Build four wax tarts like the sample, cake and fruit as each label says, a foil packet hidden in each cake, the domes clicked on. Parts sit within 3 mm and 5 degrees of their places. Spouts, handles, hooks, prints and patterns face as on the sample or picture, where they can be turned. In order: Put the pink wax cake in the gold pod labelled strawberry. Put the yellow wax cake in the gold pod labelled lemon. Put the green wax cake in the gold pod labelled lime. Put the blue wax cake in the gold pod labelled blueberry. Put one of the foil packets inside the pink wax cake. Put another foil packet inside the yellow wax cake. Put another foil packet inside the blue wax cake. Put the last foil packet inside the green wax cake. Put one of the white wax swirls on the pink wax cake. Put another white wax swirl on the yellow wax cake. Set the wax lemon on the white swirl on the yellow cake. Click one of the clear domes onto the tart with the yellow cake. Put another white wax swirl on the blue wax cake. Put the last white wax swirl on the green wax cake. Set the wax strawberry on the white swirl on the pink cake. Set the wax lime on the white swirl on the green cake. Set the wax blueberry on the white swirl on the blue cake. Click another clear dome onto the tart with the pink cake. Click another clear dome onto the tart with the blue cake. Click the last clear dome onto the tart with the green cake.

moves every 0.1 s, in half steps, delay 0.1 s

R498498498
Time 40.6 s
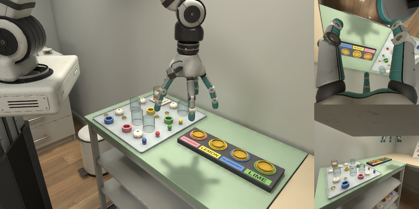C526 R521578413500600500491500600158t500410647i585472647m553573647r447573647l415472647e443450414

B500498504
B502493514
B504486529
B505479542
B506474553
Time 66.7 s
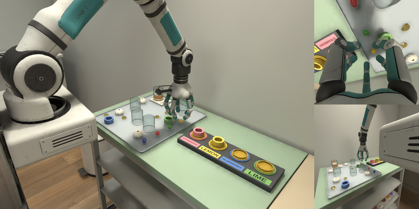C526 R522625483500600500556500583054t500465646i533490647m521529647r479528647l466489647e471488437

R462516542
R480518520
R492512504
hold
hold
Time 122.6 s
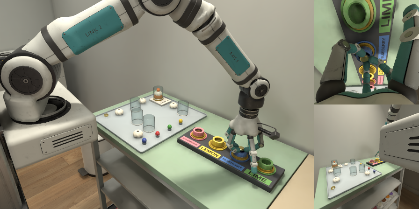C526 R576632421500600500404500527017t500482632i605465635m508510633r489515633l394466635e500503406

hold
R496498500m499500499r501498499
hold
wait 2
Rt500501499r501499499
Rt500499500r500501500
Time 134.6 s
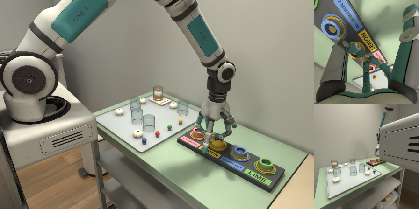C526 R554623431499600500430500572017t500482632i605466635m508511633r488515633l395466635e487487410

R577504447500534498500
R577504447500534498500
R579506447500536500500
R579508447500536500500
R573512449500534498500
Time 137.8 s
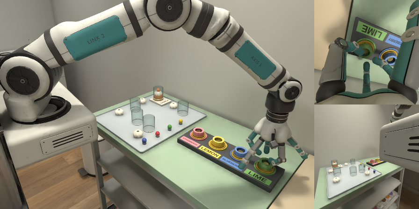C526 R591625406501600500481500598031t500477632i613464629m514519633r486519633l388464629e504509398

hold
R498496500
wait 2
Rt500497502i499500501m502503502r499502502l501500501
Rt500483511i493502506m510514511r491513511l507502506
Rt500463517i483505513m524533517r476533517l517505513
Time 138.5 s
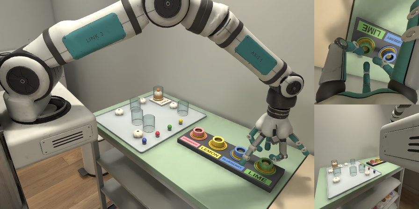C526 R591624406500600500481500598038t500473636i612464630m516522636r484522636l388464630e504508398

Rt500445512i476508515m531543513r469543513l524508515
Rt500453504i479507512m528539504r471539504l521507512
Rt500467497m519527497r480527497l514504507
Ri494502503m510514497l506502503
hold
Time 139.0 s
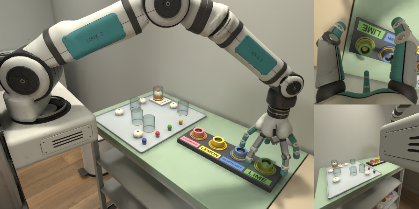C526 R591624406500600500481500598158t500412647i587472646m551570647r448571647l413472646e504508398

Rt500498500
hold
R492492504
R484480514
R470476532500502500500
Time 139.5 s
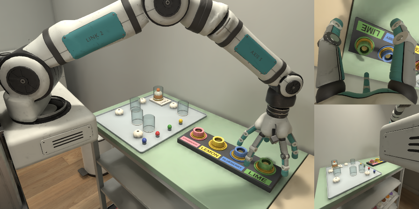C526 R589622408500600500481500598158t500410647i586472646m553573647r447573647l414472646e502506399

R452482550
R437490563500504500500
R431496571500504500500
R429502575500504502500
R427506575500504502500
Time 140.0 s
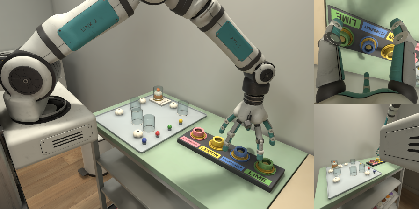C526 R575620423500600500484500599158t500410647i586472646m553573647r447573647l414472646e496497405

R431512569
R437518563502502500500
R454522548
R474524526500502500500
R490520508
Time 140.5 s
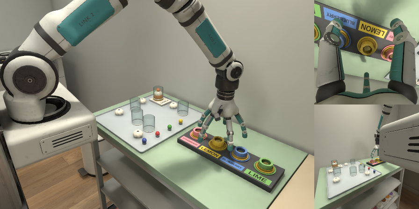C526 R560626440500600500486500599158t500410647i586472646m553573647r447573647l414472646e490492415

hold
R498504498
R498508498
R498512500
R500512500
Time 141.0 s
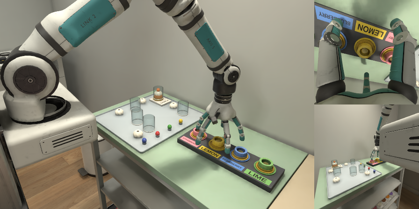C526 R559629440500600500487500599158t500410647i586472646m553573647r447573647l414472646e491494415

R500510498
R500508498
R498504498
hold
R500500498
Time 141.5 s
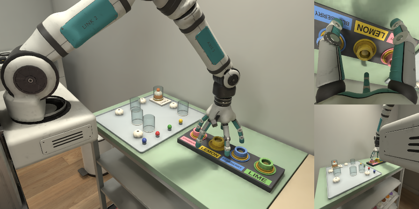C526 R559631440500600500487500599158t500410647i586472646m553573647r447573647l414472646e492495416

hold
R502498496
R502498496500500500500
R500498496
Rm499499500
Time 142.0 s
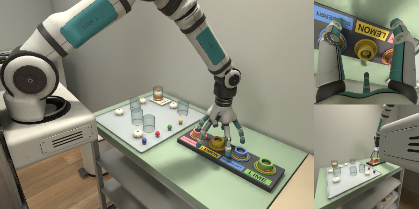C526 R560631440500600500487500599158t500410647i586472646m553573646r447573647l414472646e492496415

R498496498
R498494498
R498486498
R498476500
R500478500
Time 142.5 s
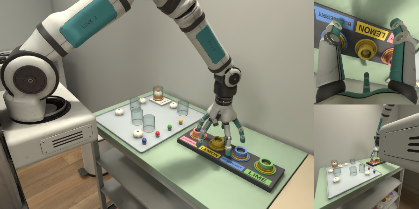C526 R560628440500600500487500599158t500410647i586472646m552572647r447573647l414472646e491494415

R500488500
hold
hold
R498498498
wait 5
R498484488500504500500
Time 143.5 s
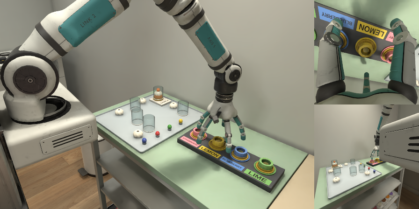C526 R560627440500600500487500599158t500410647i586472646m552572647r447573647l414472646e491493415

R498472474500510500500
R496472450500518500500
R495480428500526500500
R495490414500532500500
R495498410500532500500
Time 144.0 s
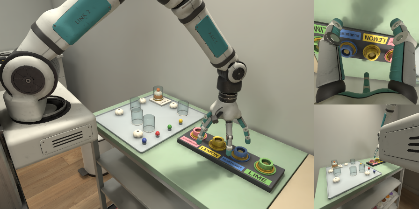C526 R559622427500600500503500600158t500410647i586472646m552572647r447573647l414472646e488489409

R495508414500530500500
R495514424500528500500
R496522450500518500500
R498524478500508500500
R498514494
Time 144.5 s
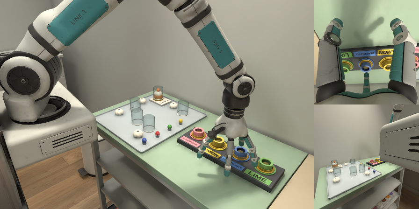C526 R558626409500600501526499597158t500410647i586472646m552572647r447573647l414472646e489488400

R498504498
R498506498
R498512500
R498512500
R498510500
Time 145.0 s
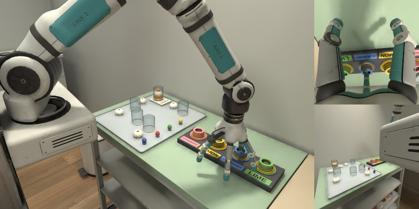C526 R558629408500600500526500596158t500410647i586472646m552572647r447573647l414472646e492490399

R498510500
R498508500
hold
hold
R500498500
hold
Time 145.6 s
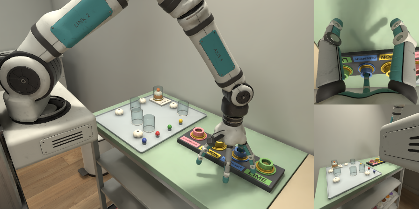C526 R558631408500600501526499596158t500410647i586472646m552572647r447573646l414472646e492491400

R500498502r501500500
R500498504
hold
hold
R498494498
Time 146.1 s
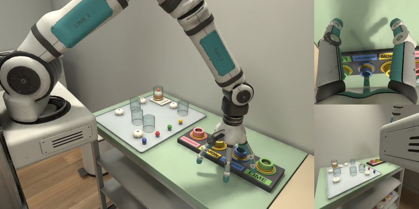C526 R559631409500600500526500597158t500410647i586472646m552572647r447573646l414472646e493491400

R498490498
R500480498
R498476500
R498482500
hold
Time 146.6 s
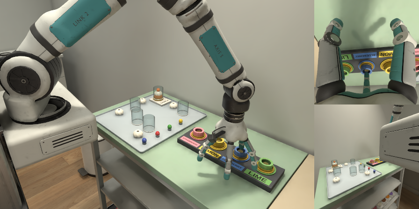C526 R559627409500600500526500597158t500410647i586472646m552572647r448573646l414472646e491489400

hold
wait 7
R500498500
hold
hold
R498506498
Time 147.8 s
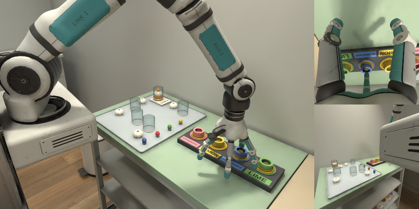C526 R559627409500600500526500597158t500410647i586472646m552572647r448573646l414472646e491489400

R498512498
R498514500
R498512500
R498510500
R498508498
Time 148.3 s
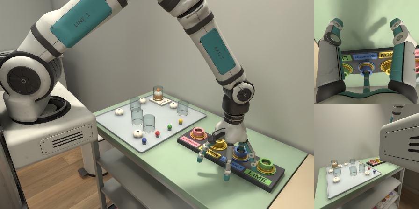C526 R559630409500600500526500597158t500410647i586472646m552572647r448573646l414472646e492491400

hold
hold
R498500498498500500500r499499500
R498500498r499499501
R496498496
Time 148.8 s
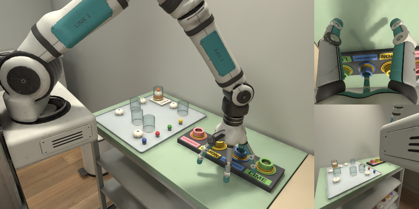C526 R559631409500600500526500597158t500410647i586472646m552572647r447574646l414472646e493491400

hold
Rr501498501
hold
R498496500
R498490498
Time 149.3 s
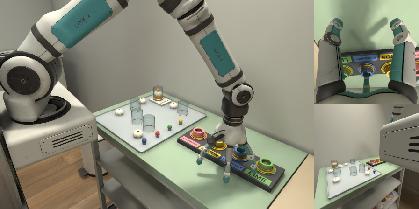C526 R559631409500600500526500597158t500410647i586472646m552572647r446573647l414472646e492491400

R498480498r501498500
R498474500r501500500
R498482500r500501500
hold
hold
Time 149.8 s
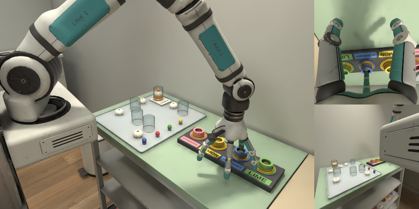C526 R559627408500600500526500597158t500410647i586472646m552572647r447573647l414472646e491489400

hold
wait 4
R486488510500498500500t500502500i498500500m499499500r501499500l502500500
R474480524500496500500t500505500i495502500m497496500r503496500l505502500
R456480544500494500500t500508500i492503500m495493500r505493500l508503500
R441484557500492500500t500510500i491503500m494492500r506492499l509503500
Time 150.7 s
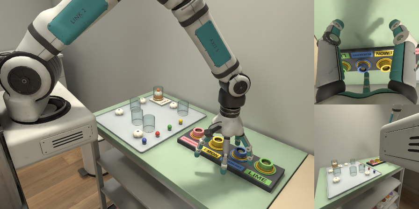C526 R553624414500600500524500597154t500415647i581474647m549568647r450569647l419474647e487485402

R431488567502492500500t500510500i490503500m494491500r506492499l510503500
R427490571502492500500t500508500i490503500m494491500r506492500l510503500
R425492571500492500500t500506500i489503500m494491500r506492500l511503500
R425492571500490500500t500505500i489503500m493491500r506491500l511503500
R425494571500490502500t500506500i489504500m493491500r506491500l511504500
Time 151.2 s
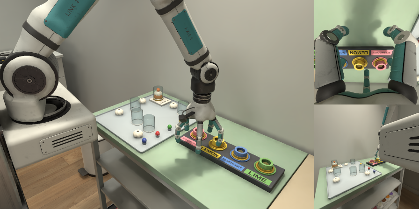C526 R536622431501600500517500599127t500426647i567478647m541556647r458558647l433478647e478479409

R425496571502490502500t500507500i489504500m493491500r506491500l511504500
R427496573502490500500t500508500i489504500m493491500r507491500l511504500
R427498571500492500500t500508500i489504500m493491500r507491500l511504500
R427498571500492500500t500509500i489504500m493490500r507491500l511504500
R425498571502490502500t500509500i489504500m493490500r507490500l511504500
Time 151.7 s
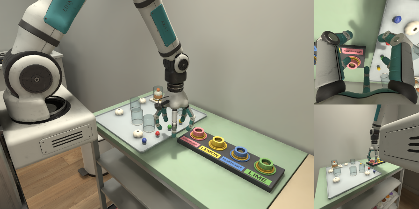C526 R514622454501600499507501600095t500439647i550484647m530542647r469544647l450484647e466475421

R425498571502490502500t500509500i488504500m493490500r507490500l512503500
R427498571502490500500t500509500i488503500m493490500r507490500l512503500
R427498569502490500500t500510500i489503500m497495500r507490500l511503500
R427498569502490502500t500511500i495501500m497495500r503495500l505502500
R427498571500492502500t500511500i496501500m497497500r503495500l504502500
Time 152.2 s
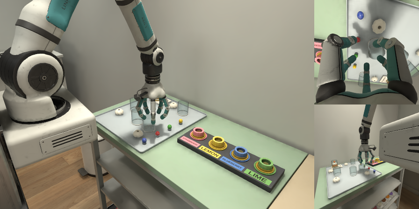C526 R494621474501600500498500600066t500453647i535489647m523531647r478530647l466489647e457474430

R427498571500492502500t500511500l502501500
R427498571502490500500t500504498i494502498m496495498r504494498l506502498
R427498571502490500500t500511496i483506493m490485493r511486493l517505493
R427498569502490502500t500503500i501500500m501500500r500501500l499500500
R427498569502490502500t500506499i494502498m496495498r504495498l506502498
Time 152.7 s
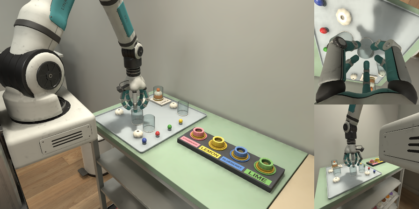C526 R473621494501600500489500599039t500467645i524492643m515520643r485520643l476492643e447476440

R427498569502492502500t500498502i509497503m505508503r495508503l491497503
R429502569500492500500i506498502l494498502
R439514557500492500500m504505502
R454528544502494502500
R476532522502496502500
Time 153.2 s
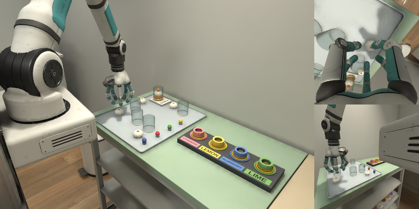C526 R456625511500600499482501598052t500465647i532489647m520527646r481528646l468490646e440482450

R492530506
R498516500
hold
hold
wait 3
R502498496
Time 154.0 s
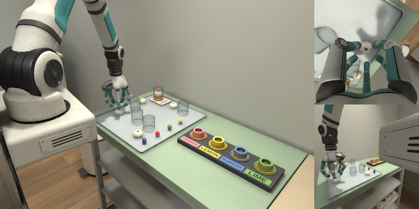C526 R455629513500600500481500598052t500465647i533489647m520527646r480528646l467490647e440485453

hold
hold
hold
R500510498
R500522498
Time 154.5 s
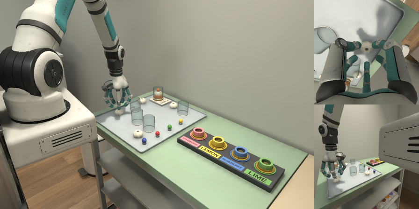C526 R455629512500600500481500598052t500465647i533489647m520527646r480528646l467490647e440485452

R500534498
R498538496
R498532496
R500522498
R500510498
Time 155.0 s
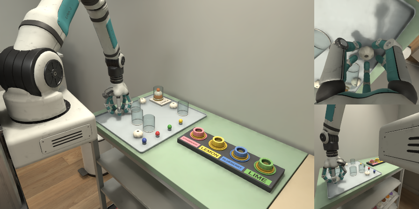C526 R455638512500600500481500598052t500465647i533489647m520527646r480528646l467490647e441490457

R500502498
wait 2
Rt500502500i498501500m499499500r500499500l502500500
Rt500505500i495502500m497496500r502497500l505501500
hold
Rt500505500i495501500m497496500r502497500l505502500
Rt500505500i495501500m497496500r502497500l505502500
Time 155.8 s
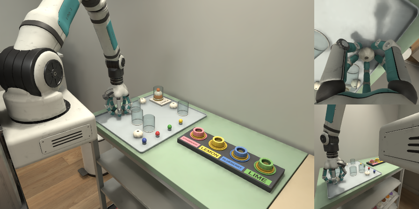C526 R455640512500600500481500598045t500470647i529491647m518524646r482526646l471490647e442492458

Rt500505500i495501500m497496500r502497500l505502500
Rt500501500i498501500m500500499r502497501l500500499
Rt500501499m499499499r499500500l502501499
Rt500505498i494502497m496494497r502496498l507502497
Rt500507497i491503496m494492497r504494496l510503496
R500494498r505494497
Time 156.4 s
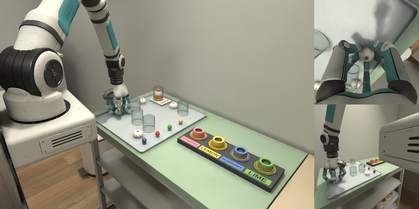C526 R455640512500600500481500598040t500473647i526492647m516523646r483523646l473491647e441492458

R500480496
R504460494l509503497
R520442484
R538432472500502500500
R558438461
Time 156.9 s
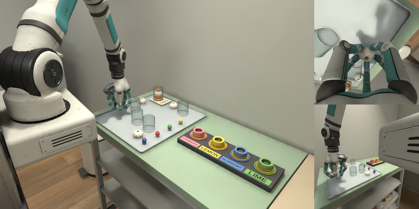C526 R460628510500600500481500598039t500473646i526492647m516523647r483524646l474492647e442484451

R570450453
R579462449500502500500
R583472445
R587478443498502498500
R587484443498504498500
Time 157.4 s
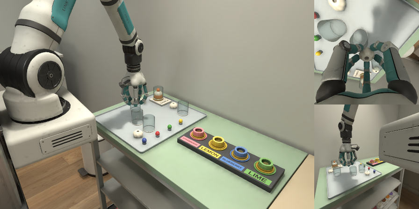C526 R482619496500600500483500599039t500473646i526492647m516523647r484524646l474492647e451477439

R585488443
R585492443500502500500
R587494443500502500500
R587494443500502498500
R587496441500502498500
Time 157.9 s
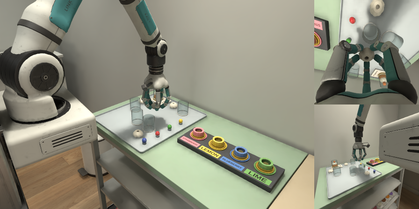C526 R505617481500600500485500599039t500473646i526492647m516523647r484524646l474492647e461477431

R587498441
R587500443500504500500
R585502443
R585504443498502498500
R585508445498502498500
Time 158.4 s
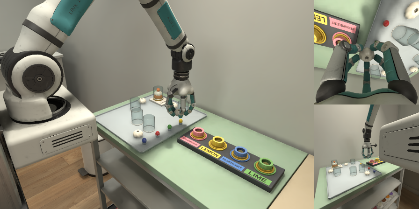C526 R527617467499600501487499599039t500473646i526492647m516523647r484523646l474492647e470480426

R577516449
R566522457500502498500
R542526470
R518524484
R504514494
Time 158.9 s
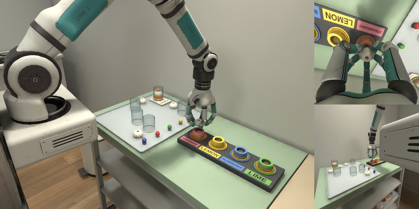C526 R544624456500600500489500599039t500473646i526492647m516523647r484523646l474492647e482487422

hold
hold
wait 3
R498500500
hold
hold
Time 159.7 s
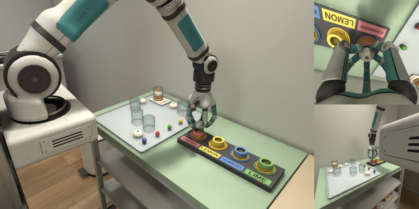C526 R544625456500600500489500599039t500473646i526492647m516523647r484523646l474492647e482488422

hold
R498504498
R498510498
R500514498
R500514498
R500512498
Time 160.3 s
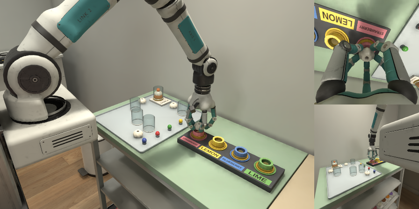C526 R544627456500600500489500599039t500473646i526492647m516523647r484523646l474492647e484490423

R498510498
R498506498
hold
hold
Rt500504499i494502498m496495498r503495498l507501498
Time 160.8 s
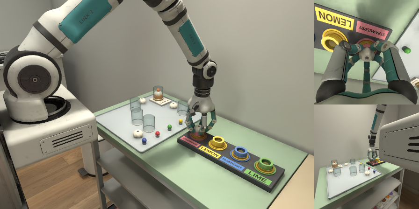C526 R544629456500600500489500599039t500473646i526492647m516523647r484523646l474492647e484490424

Rt500501499i498501499m498498499r501498499l502500499
Rt500499500i501500500m500501500r500501500l499500500
Rr500501500
Rt500499500i501500500m501501500r500501500l499500500
Rm501501500r499501500
Rt500497500i503499500m502503500r498503500l497499500
Ri503499500m502503500
Rt500497500i503499500l497499500
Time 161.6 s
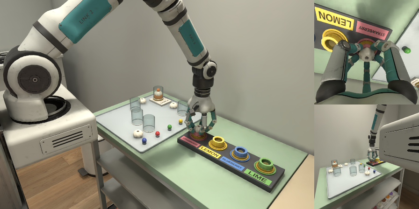C526 R544629456500600500489500599046t500470647i528491647m518525647r482526646l471491647e484490424

Rm501501500r499500500
Rr500499500
hold
R500494498
R500478498
R496460502
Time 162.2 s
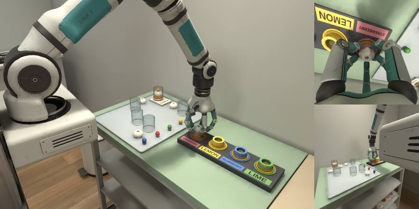C526 R544629456500600500489500599049t500468647i531490647m519527647r481526646l469490647e484490423

R490442512
R482438524
R466458548
R449484568
R441498581
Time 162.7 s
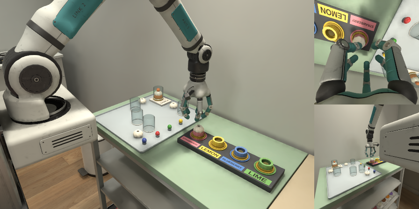C526 R537616466501600500489500599049t500468647i531490647m519527647r481526646l469490647e475483425

R439502585
R439504585502498502500
R439504583
R439504583
R437504583
